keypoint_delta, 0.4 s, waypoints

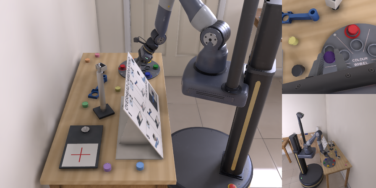R -37 834 1371, -57 82 -5, -8 0 100, 28. Base. Camera 898, 0 60 80, 100 0 0

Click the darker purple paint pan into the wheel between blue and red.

R495503498499499529503499472 B500500500
